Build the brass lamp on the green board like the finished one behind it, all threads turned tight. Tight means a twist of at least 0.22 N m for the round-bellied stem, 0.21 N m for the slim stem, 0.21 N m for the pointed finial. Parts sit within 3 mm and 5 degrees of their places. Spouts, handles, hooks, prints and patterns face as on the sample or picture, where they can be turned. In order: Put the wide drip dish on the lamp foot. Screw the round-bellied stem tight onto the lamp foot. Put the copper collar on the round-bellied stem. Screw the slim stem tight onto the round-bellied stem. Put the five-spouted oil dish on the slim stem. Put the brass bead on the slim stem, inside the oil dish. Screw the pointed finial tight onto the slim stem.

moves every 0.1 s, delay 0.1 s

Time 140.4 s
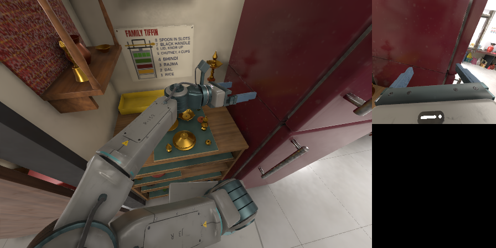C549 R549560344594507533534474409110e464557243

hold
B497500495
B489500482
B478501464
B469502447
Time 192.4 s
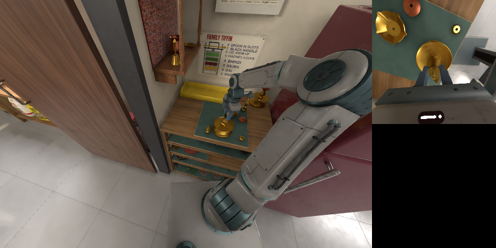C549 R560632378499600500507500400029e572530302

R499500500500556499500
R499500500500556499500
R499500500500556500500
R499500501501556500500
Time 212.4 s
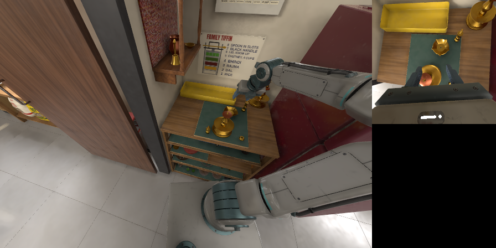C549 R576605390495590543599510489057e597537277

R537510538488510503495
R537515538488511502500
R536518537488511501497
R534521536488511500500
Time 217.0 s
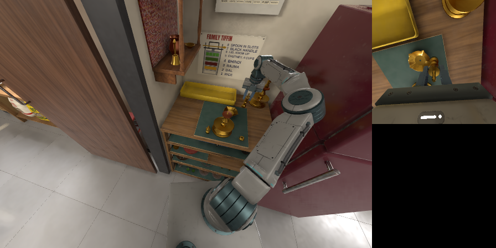C549 R599627415500600500591500460027e596566328

R470469470499496501500e497469472
R468471469500497501500
R468471468500497500500
R468472468500497500500
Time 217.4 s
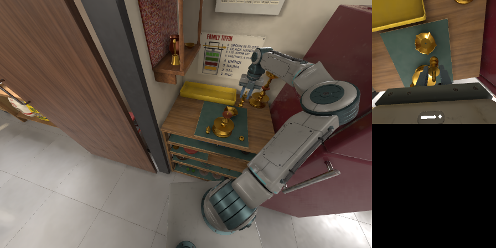C549 R586614401500600500593500464027e595552315

R467474468499497500500
R467476467499497501500
R467478467500496501500
R468485469500497500500e488481473
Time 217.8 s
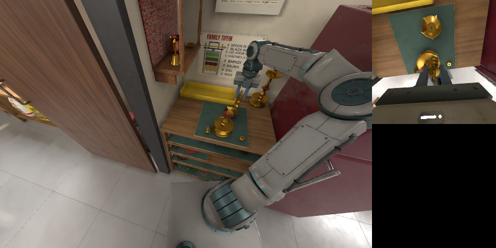C549 R572604387499600500595501469027e590540302

R470493471500497500500
R477501478
R485506484500498501500
R492507492
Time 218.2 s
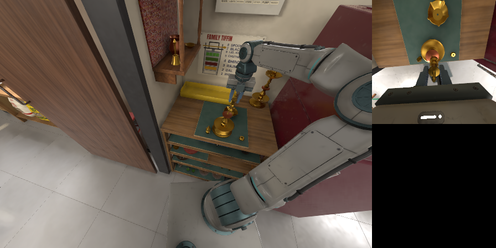C549 R561602376500600500596501472027e585532292

R497505497
R499503499
hold
hold
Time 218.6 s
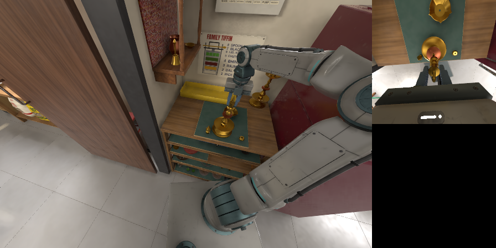C549 R559604374499600500596501473027e585532291

hold
R500499503
R501499506
R502500508
R502501508
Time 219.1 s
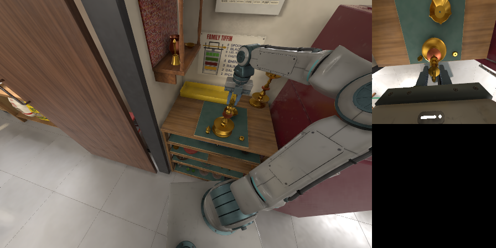C549 R559604376499600500596501473027e585532292

R502501506
R501501503
R501502501
R500503500
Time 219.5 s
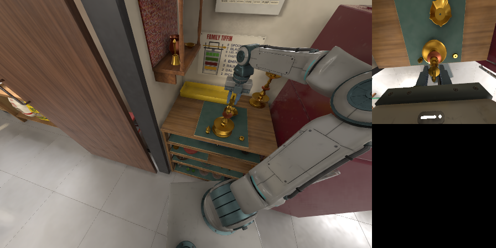C549 R560605378499600500596501473027e586534294

R500504500
R500504500
R500503500
R500503500
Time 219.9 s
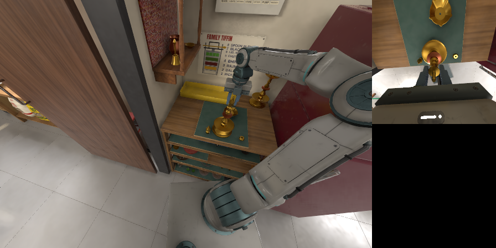C549 R560607378499600500596501473027e586534295

hold
hold
hold
R500500500500523500500
R500500500500547500500
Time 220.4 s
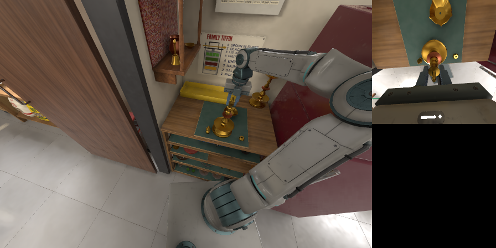C549 R560608378499600500596501473027e586534295

R500500500500556499500
R500500500500556500500
R500500500500556500500
R500500500500556500500
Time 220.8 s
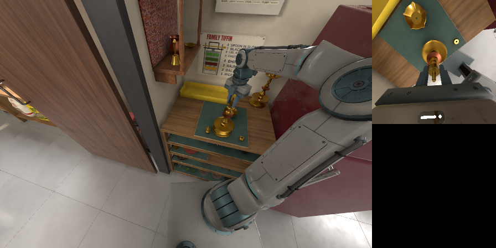C549 R560607378499600500552501415027e575528294

R500500500500556500500e481493501
R500500500499556500500
R500500500500556500500
R499500500499556500500
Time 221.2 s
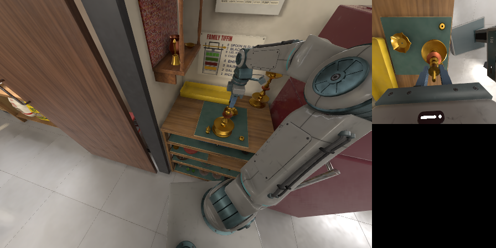C549 R560608378499600500471500404027e566524293

R500500500499556500500
R500500500500556500500
R500500500500556500500
R499500500500556500500e494499501
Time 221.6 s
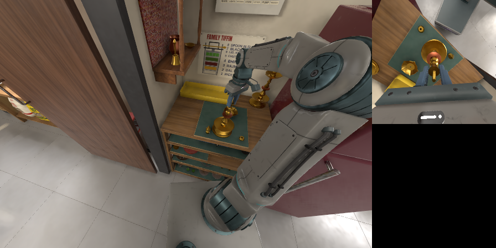C549 R560608378499600500409499457027e559522294

R499500500500556500500
R499500500500556500500
R499500500500556500500
R499500500500556500500
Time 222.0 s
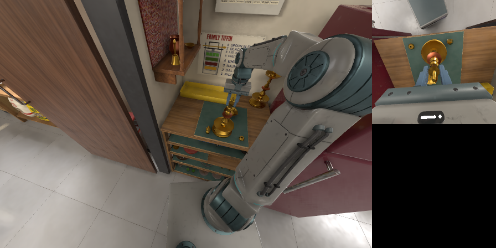C549 R560608378500600500408500539027e556522294

R499500500500556500500
R499500500500556500500
R499500501500556500500
R499500501500556500500
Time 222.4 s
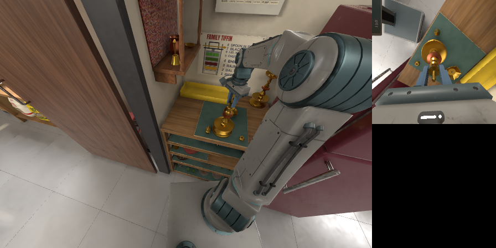C549 R560608378500600500467500594027e552521294

R499500501501556500500
R499500501501556500500e498500500
R499500501501556500500
R500500501501556500500
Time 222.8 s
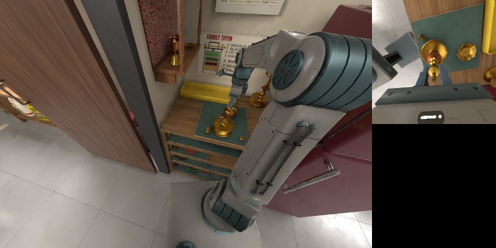C549 R560608378500600499548501588027e551521295

R500500501500556500500
R500500501500553500500
R500500501501533500500
R499500501500512499500
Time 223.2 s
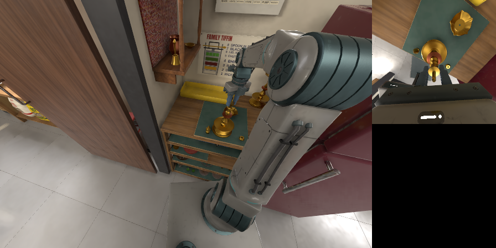C549 R560608379499600500597501525027e549521296

hold
hold
R500501500501499500515
hold
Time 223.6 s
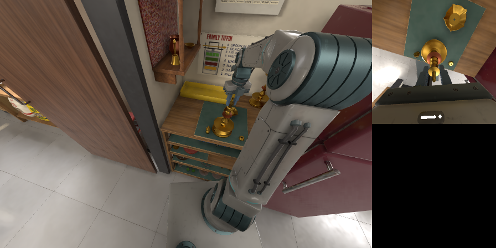C549 R560608379499600499599501514027e548521296

R500500500
hold
R501500500500496499500
R500500500500477500500
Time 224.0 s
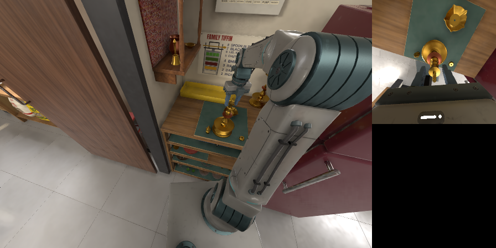C549 R560608378499600500599501515042e548521295

R500500500499456500500
R500500500500446500500
R500500500500444500500e507500498
R500500499500444500500
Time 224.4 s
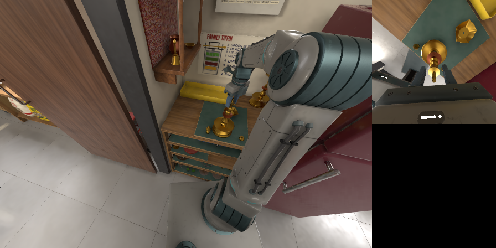C549 R560608378500600500577500564042e549521295

R501500499500444500500
R500500500500444500500
R499500500500444500500
R500500499499444500500
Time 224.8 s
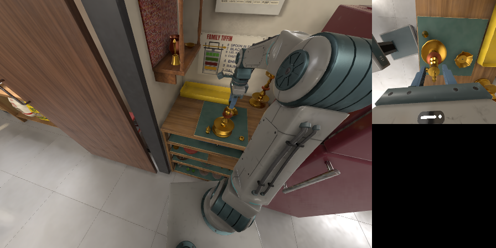C549 R560608378499600500504500600042e552521295

R500500499499444500500e509502499
R500500500500444500500
R501500500500444500500
R500500500500444500500
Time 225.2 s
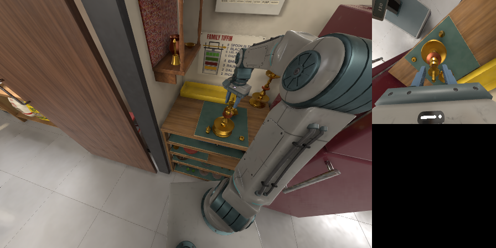C549 R560608378499600500429500570042e555522294

R500500500500444500500
R500500500500444500500e511502499
R500500500500443500500
R501500500500444500500
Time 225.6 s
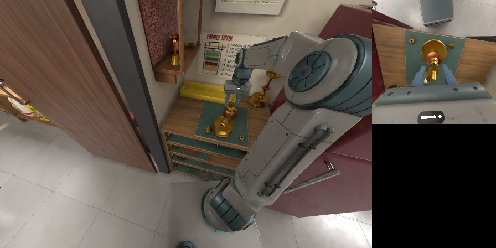C549 R560608378499600500400499494042e558522294

R501500500500444500500
R500500500500444500500
R501500500500444500500e516504500
R500500500500444499500
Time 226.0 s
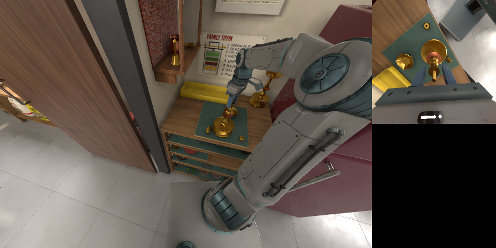C549 R560608378499600500438499422042e562523294

R500500500500444500500
R500500500500444500500e521508501
R500500501500444500500
R500500501500444500500
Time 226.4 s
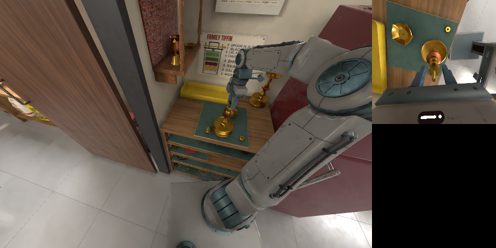C549 R560608378499600500517500401042e571526293

R500500500500444500500
R500500500500444500500e528515502
R500500500500448500500
R500500500500468500500
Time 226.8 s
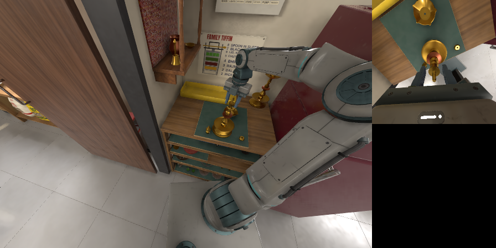C549 R560608378499600500585501447042e581531294

R500500500500489500500
hold
R500500500500500500460
R500500500500500500460
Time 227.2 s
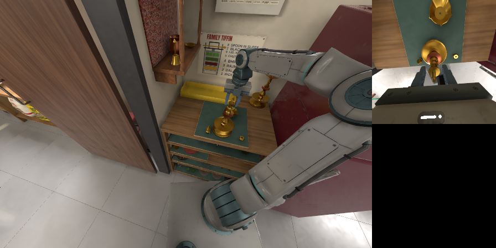C549 R560608378499600500596501473042e585534295

R500500500500500500460
R500500500
R500500500500504500500
R500500500500523500500
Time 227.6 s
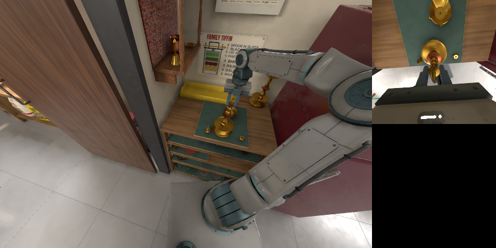C549 R560608378499600500596501473027e585534295

R500500500500544500500
R500500500500554500500
R500500500500556500500
R499500500500556500500
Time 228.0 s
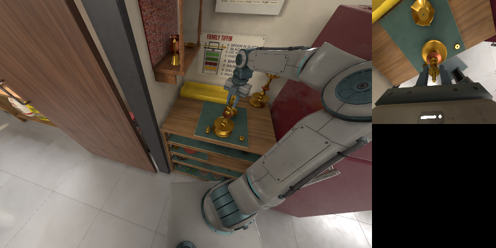C549 R560608378499600500569501427027e577529294

R500500500500556500500e479492500
R499500500500556500500
R499500500500556499500
R499500500500556499500
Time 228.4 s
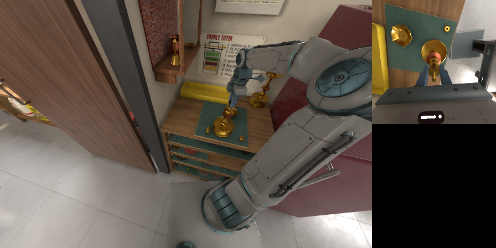C549 R560608378499600500492500400027e567525294

R499500500500556500500
R499500501500556500500
R499500501500556500500e492498501
R499500501500556500500
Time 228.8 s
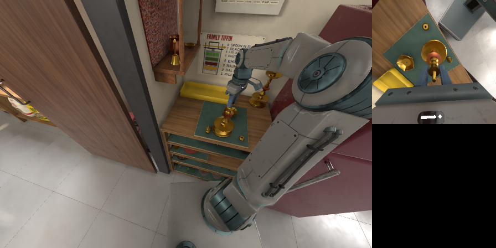C549 R560608378500600500420499440027e560523294

R499500501500556500500
R499500501500556500500
R499500501500556500500
R499500501500556500500
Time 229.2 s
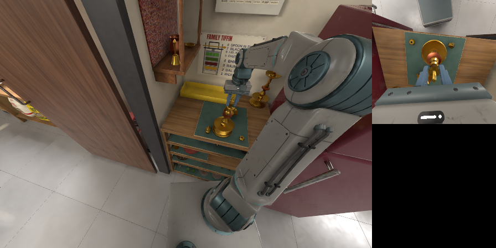C549 R560608378499600499402499519027e556522294

R500500501500556500500
R500500501500556500500
R500500501500556500500e497499500
R500500501500556500500
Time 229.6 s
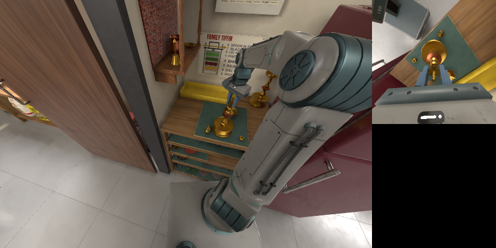C549 R560608378499600499448500586027e553521295

R500500500500556500500
R500500500500556499500
R500500500500556499500
R500500500500556500500
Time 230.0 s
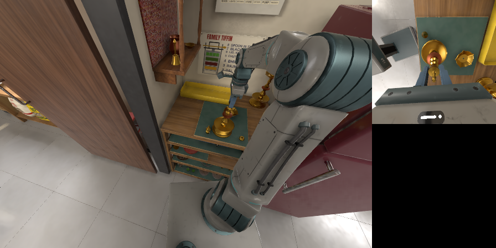C549 R560608378499600500529500596027e551521295

R500500500500556500500
R500500500500556500500
R500500500500552500500
R500500500500533500500
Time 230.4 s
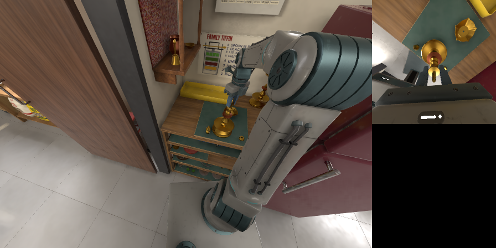C549 R560608378499600500590501543027e549521295

R500500500500512500500
hold
hold
R500500500500500500515
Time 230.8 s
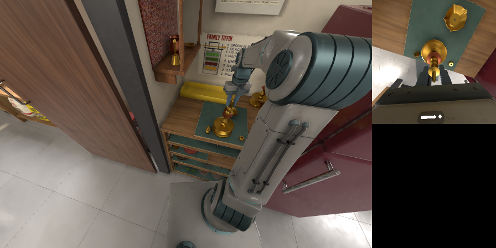C549 R560608378499600500599501515027e548521296

hold
hold
hold
R500500500500488500500e504500498
